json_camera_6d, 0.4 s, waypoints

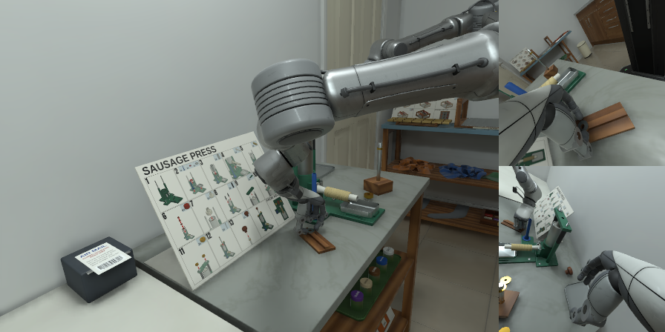R 403 -219 1222, 7 95 29, -99 9 -6, 53, tips 13 16 134, 26 85 135, 7 86 136, -11 44 71. L 169 179 887, 7 95 29, -84 21 -50, 13, tips 16 -30 122, 18 -71 124, 7 -47 80, -11 -43 71. Base. Camera 1202, -7 -95 -30
{"right": {"position": [0.403, -0.219, 1.222], "rotation": [0.085, 0.282, -0.956, -0.994, 0.092, -0.062], "gripper": 0.053, "thumb": [0.013, 0.016, 0.134], "index": [0.026, 0.085, 0.135], "middle": [0.007, 0.086, 0.136], "ring": [-0.011, 0.044, 0.071]}, "left": {"position": [0.169, 0.179, 0.887], "rotation": [0.536, 0.214, -0.817, -0.842, 0.210, -0.497], "gripper": 0.013, "thumb": [0.016, -0.030, 0.122], "index": [0.018, -0.071, 0.124], "middle": [0.007, -0.047, 0.080], "ring": [-0.011, -0.043, 0.071]}, "base": [0.000, 0.000, 0.000]}

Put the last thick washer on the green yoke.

{"right": {"position": [0.403, -0.219, 1.222], "rotation": [0.085, 0.282, -0.956, -0.994, 0.092, -0.062], "gripper": 0.053, "thumb": [0.013, 0.017, 0.134], "index": [0.026, 0.085, 0.135], "middle": [0.007, 0.086, 0.136], "ring": [-0.011, 0.044, 0.072]}, "left": {"position": [0.169, 0.179, 0.887], "rotation": [0.536, 0.215, -0.816, -0.842, 0.210, -0.497], "gripper": 0.004, "thumb": [0.017, -0.035, 0.122], "index": [0.018, -0.064, 0.124], "middle": [0.007, -0.047, 0.080], "ring": [-0.011, -0.043, 0.071]}, "base": [0.000, 0.000, 0.000]}
